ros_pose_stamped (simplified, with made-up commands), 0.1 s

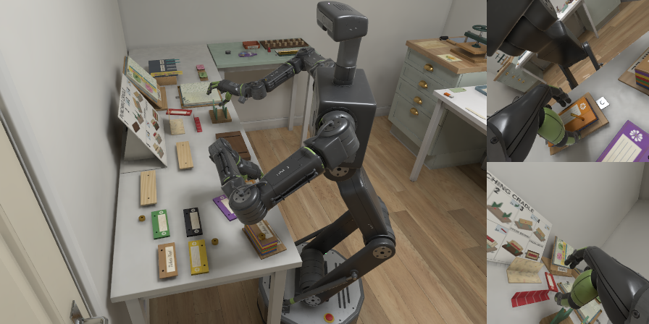R 523 -380 172, 64 -20 -74, 70 -23 67, 60, tips 15 10 124, 24 84 126, 7 84 125, -10 41 66, -21 39 60. L 302 91 40, 0 -4 -100, 94 34 -2, 60, tips 15 -9 124, 24 -84 126, 6 -84 126, -10 -40 66, -22 -40 59. Base. Camera 206 1108 927, 10 -80 -60, -99 -13 1
right_pose: {position: {x: 0.5226, y: -0.3802, z: 0.1724}, orientation: {x: 0.754, y: 0.550, z: 0.215, w: 0.289}}
right_gripper: {position: 0.0598}
right_thumb: {thumb_x: 0.0152, thumb_y: 0.0096, thumb_z: 0.1243}
right_index: {index_x: 0.0239, index_y: 0.0843, index_z: 0.1256}
right_middle: {middle_x: 0.0066, middle_y: 0.0844, middle_z: 0.1252}
right_ring: {ring_x: -0.0098, ring_y: 0.0405, ring_z: 0.0658}
right_little: {little_x: -0.0210, little_y: 0.0385, little_z: 0.0596}
left_pose: {position: {x: 0.3024, y: 0.0913, z: 0.0404}, orientation: {x: 0.574, y: 0.819, z: -0.018, w: 0.011}}
left_gripper: {position: 0.0600}
left_thumb: {thumb_x: 0.0149, thumb_y: -0.0093, thumb_z: 0.1243}
left_index: {index_x: 0.0235, index_y: -0.0842, index_z: 0.1257}
left_middle: {middle_x: 0.0063, middle_y: -0.0845, middle_z: 0.1256}
left_ring: {ring_x: -0.0101, ring_y: -0.0400, ring_z: 0.0659}
left_little: {little_x: -0.0217, little_y: -0.0395, little_z: 0.0592}
base: {forward: 0.0000, left: 0.0000, turn_left: 0.000}

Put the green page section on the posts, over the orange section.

right_pose: {position: {x: 0.5227, y: -0.3805, z: 0.1724}, orientation: {x: 0.753, y: 0.550, z: 0.215, w: 0.289}}
right_gripper: {position: 0.0597}
right_thumb: {thumb_x: 0.0152, thumb_y: 0.0097, thumb_z: 0.1243}
right_index: {index_x: 0.0238, index_y: 0.0845, index_z: 0.1256}
right_middle: {middle_x: 0.0065, middle_y: 0.0840, middle_z: 0.1252}
right_ring: {ring_x: -0.0099, ring_y: 0.0405, ring_z: 0.0659}
right_little: {little_x: -0.0207, little_y: 0.0386, little_z: 0.0596}
left_pose: {position: {x: 0.3023, y: 0.0913, z: 0.0715}, orientation: {x: 0.574, y: 0.819, z: -0.018, w: 0.012}}
left_gripper: {position: 0.0599}
left_index: {index_x: 0.0236, index_y: -0.0844, index_z: 0.1257}
left_middle: {middle_x: 0.0063, middle_y: -0.0847, middle_z: 0.1256}
left_ring: {ring_x: -0.0104, ring_y: -0.0404, ring_z: 0.0661}
left_little: {little_x: -0.0216, little_y: -0.0392, little_z: 0.0593}
base: {forward: -0.0001, left: -0.0001, turn_left: 0.000}
